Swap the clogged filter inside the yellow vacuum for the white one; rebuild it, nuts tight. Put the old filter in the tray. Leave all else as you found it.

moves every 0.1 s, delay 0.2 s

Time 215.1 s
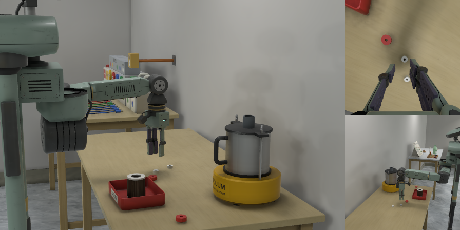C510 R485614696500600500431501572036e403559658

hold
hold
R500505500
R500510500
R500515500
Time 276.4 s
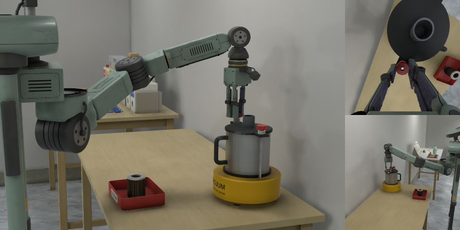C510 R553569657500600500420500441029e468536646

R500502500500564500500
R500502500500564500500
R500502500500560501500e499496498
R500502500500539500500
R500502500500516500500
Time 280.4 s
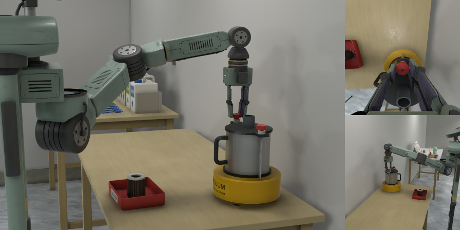C510 R553569657500600500599500516029e466527643

R500501499499563500500
R500501499499562501500
R500501499500563500500
R499501499500563500500
R499501499500563501500
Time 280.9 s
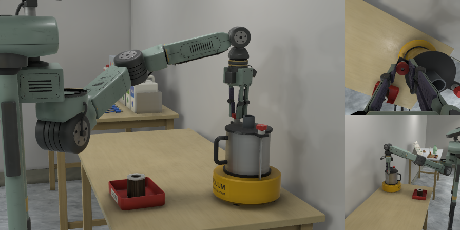C510 R553569657500600500558500418029e467531645

R499501500500564501500
R499501500500562501500
R499501500500563501500
R499501500500564501500
R499501500500563500500
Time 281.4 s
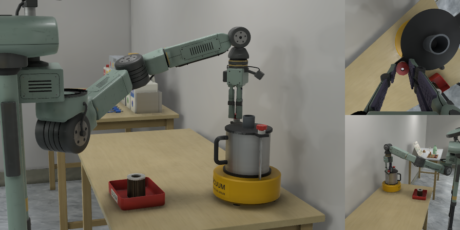C510 R553569657500600500453500412029e467535646

R499501500500563500500
R499501501500563500500
R499501501500564501500
R500501501500564501500
R500501501500558500500e499496499
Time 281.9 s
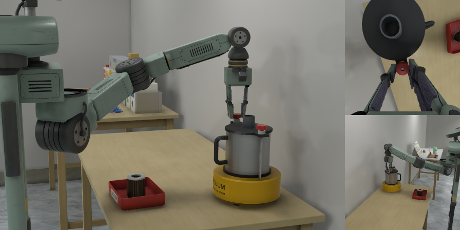C510 R553569656500600500400500505029e468537646

R500501501500539500500
hold
hold
R500501501500500500500
hold
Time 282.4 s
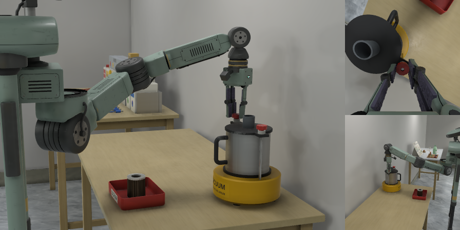C510 R553569656500600500425500566029e468537646

hold
R500501501500494500511
R500501501501485500500
R500500501501466500500
R500499500500450500500
R500499500500442500500
R501500500500439500500
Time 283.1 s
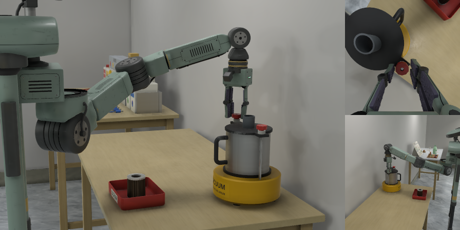C510 R553569657500600500412500547040e468536646

R501500500500439500500
R500500500500439500500
R500500500500440499500
R500500500501439500500
R500500500500439500500
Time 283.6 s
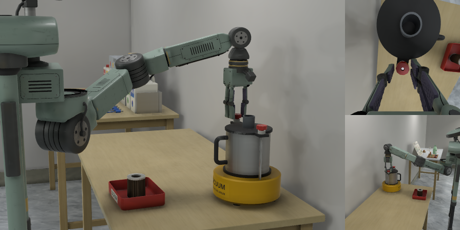C510 R553569657500600500416500446040e467534645

R500500499500439500500
R499500500500440500500
R500500500500439500500
R500500500500439500500
R500500500500438500500
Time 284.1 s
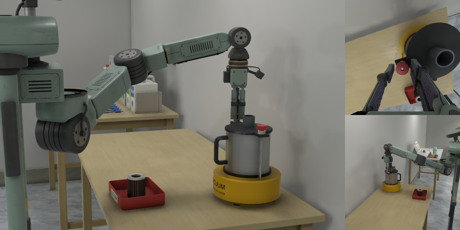C510 R553569657500600500519500402040e466530644

R500500500500439500500
R500500500501439500500
R500499500501438500500e499496499
R500500500500438500500
R500500500500438500500e499500500
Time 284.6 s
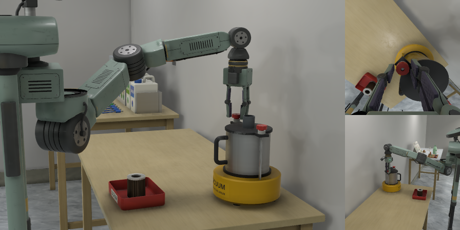C510 R553569657500600500592500461040e466526642

R500500500500439500500e500501500
R500500500500440500500
R500500500500442500484
R500500500500460500500
R500500500500486500500
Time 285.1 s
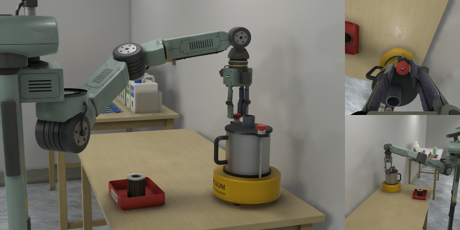C510 R553569657500600500577500563040e466526642

R500500500500520500500
R500500500500547500500
R500500500500560500500
R500500500500563500500
R500500500500562500500
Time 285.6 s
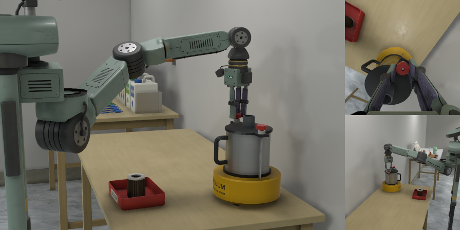C510 R553569657500600500575500566030e466526642

R500500500499563500500
R500500500499563500500
R500500500500563500500
R500500500500563500500
R500500500500563500500
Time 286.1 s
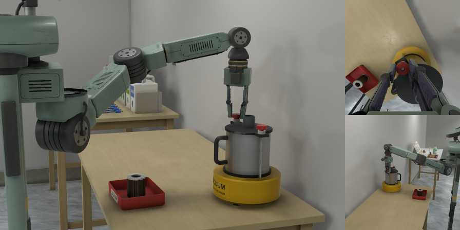C510 R553569657500600500588500452029e466531644

R500500499500563500500
R500500499500564500500
R500500499500564500500
R500500500500563500500
R500500500500562501500
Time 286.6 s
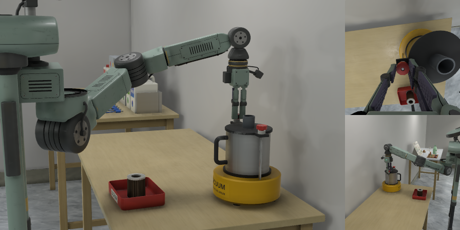C510 R553569657500600500506500400029e467533646

R499500500500562501500
R499500500500563500500
R499500500499564500500
R499500500500564501500
R499500500500564501500
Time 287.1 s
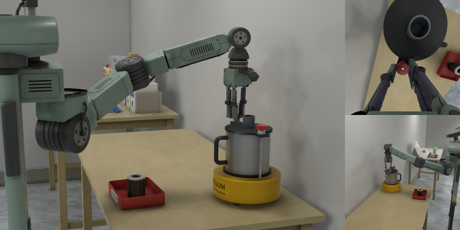C510 R553569657500600500413500450029e468536646

R499500500500562501500
R499500500500558501500
R499500500500537500500
R499500501500516500500e500498500
hold
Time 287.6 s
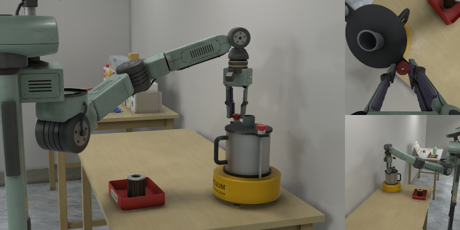C510 R553569657500600500416500555029e468539647

hold
R500500500500500500500
hold
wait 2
R499500501500493500511
R499500501500485500500
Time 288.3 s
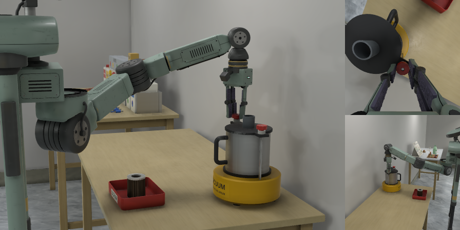C510 R553569657500600500425500567029e468538647

R499500501500467501500
R500500500500450500500
R501500500500440500500
R500500500500439500500
R500500500500439500500
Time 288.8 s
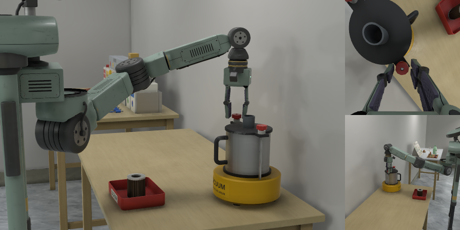C510 R553569657500600500402500519040e468537647

R500500500500439500500
R500500500500438500500
R500500500500439500500
R500500500500439500500
R500500500500439500500
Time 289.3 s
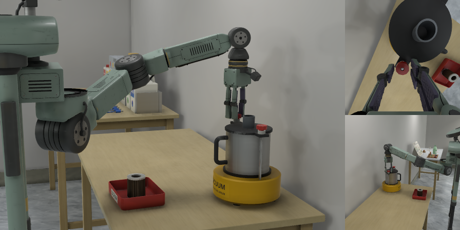C510 R553569657500600500438500422040e467535646

R500500500501439500500
R500500500500439500500
R500500500500439500500
R500500500500439500500
R500500500501440500500
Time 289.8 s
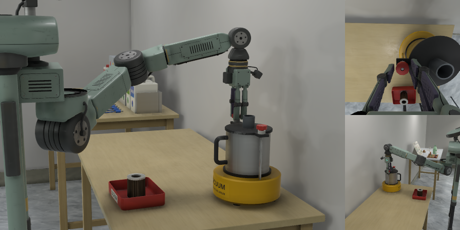C510 R553569657500600500541500409040e467532645

R500500500500440500500
R500499500500440500500
R500500500500438500500
R500500500500439500500
R500500500500439500500e499499500
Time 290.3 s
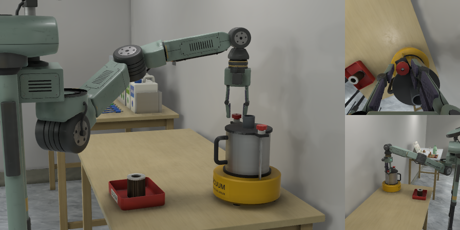C510 R553569657500600500600500493040e466528643

R500500500500439500500
R500501500500442500460e499499500
R500500500501461500500
R500499500500482500500
R500499500500495500500
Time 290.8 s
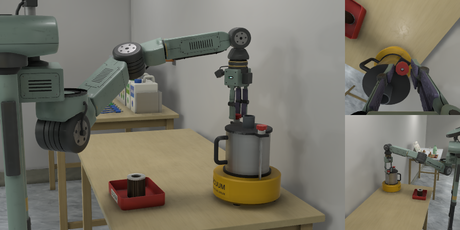C510 R553569657500600500556500583039e465526642

hold
hold
hold
hold
R500500501500525500500
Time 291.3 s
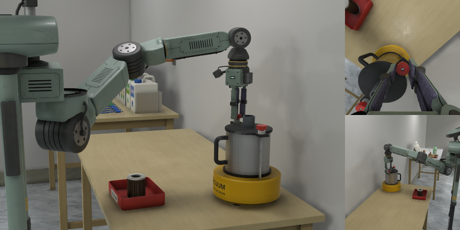C510 R553569657500600500549500587029e465525642

R500500501500550500500
R500500501500563500500
R500500500500562500500
R500500500500564500500
R500500500500562500500
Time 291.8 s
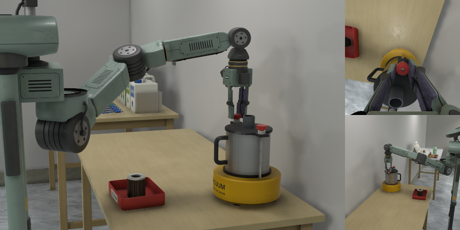C510 R553569657500600500593500538029e466527643

R500500500499562500500
R500500500499563500500
R500500500500563500500
R500500500500563500500
R500500500500562500500
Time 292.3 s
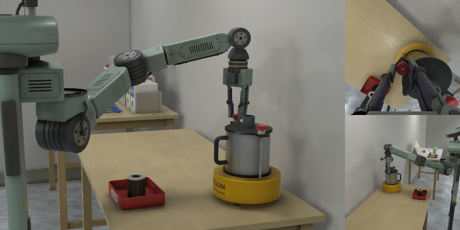C510 R553569657500600500566500425029e466532645

R500500500500563500500
R499500500500563500500
R499500500500562500500
R499500500500564501500
R499500500500561501500
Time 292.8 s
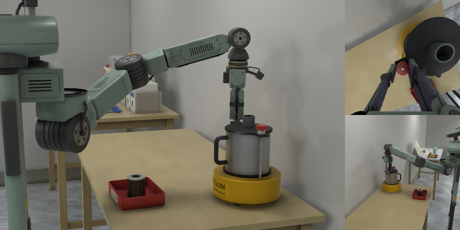C510 R553569657500600500474500404029e467535646

R499500500500549501500
R499500500500533500500
R499500500500526500500
R499500500500524500500
R499500500500524500500
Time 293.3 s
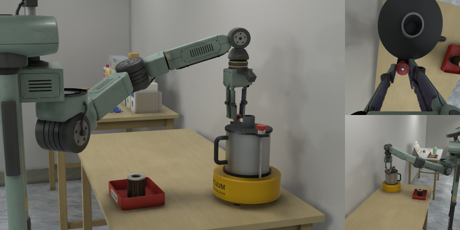C510 R553569657500600500410500456029e468537647

R499500500500524501500
R499500500500524501500
R499500501500524500500
R499500501500524500500
R499500501500524501500
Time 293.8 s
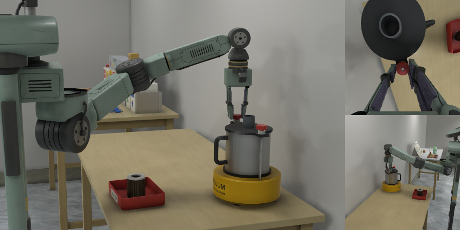C510 R553569657500600500400500497029e468538647

R499500500500524501500
R499500500500523500500
R499500500500518500500
R499500501500512500500
R500500500500498500500
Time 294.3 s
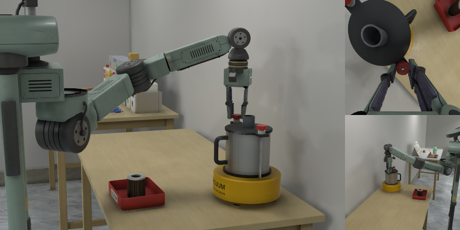C510 R553569657500600500407500537029e468539647

hold
hold
hold
hold
R500500500500498500515
hold
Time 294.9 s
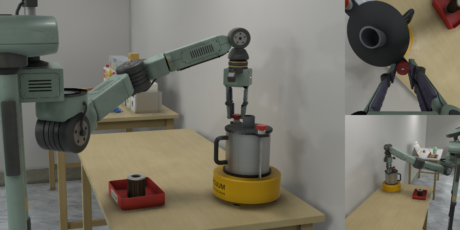C510 R553569657500600500408500539029e468539647

R500500500500499500500
hold
hold
hold
hold
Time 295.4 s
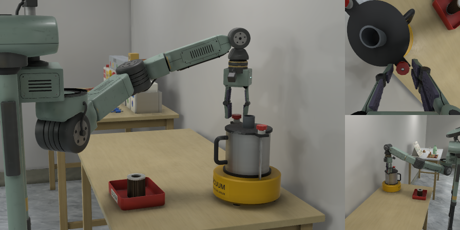C510 R553569657500600500407500537044e468539647

hold
R500493500
R500485499
R501477494500497500500
R504475487500493500500
R509481473500489500500
R513489460500486501500
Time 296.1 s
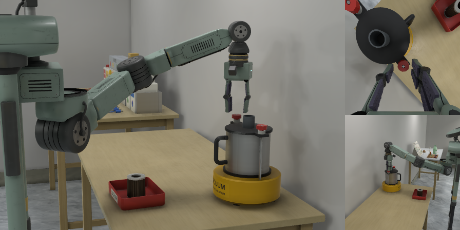C510 R553563655500600500406501535044e469536645

R516493451500485501500
R517493449500484500500
R517493447500483500500
R517495447500483500500
R515498453500486500500
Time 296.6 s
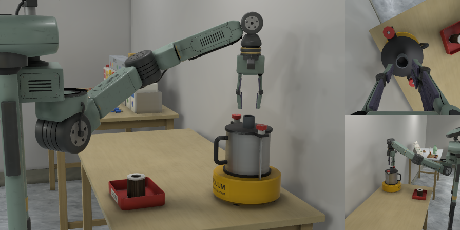C510 R561557633500600500400500510044e477531638

R512502463500488499500
R507508479499491500500
R503512490499494500500
R501510497
hold
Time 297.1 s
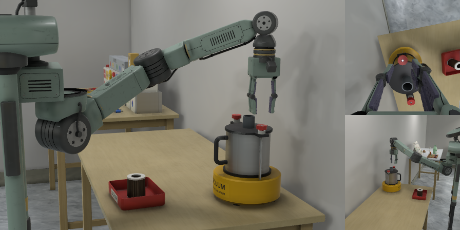C510 R566558615500600500401500488044e484530631

hold
R500500501
hold
hold
R500505500
R500511499
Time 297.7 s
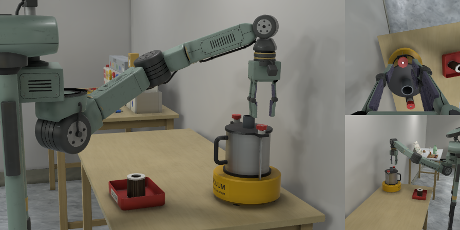C510 R567560614500600500401500487044e484531632

R500517500
R500520500
R500517500
R500512499
R500506499
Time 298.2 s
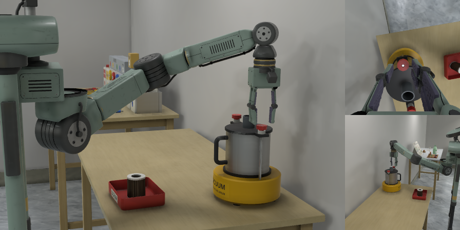C510 R567566614500600500401500487044e483534634

hold
hold
R500500500500500500460
R500500500500500500460
R500500500500500500460
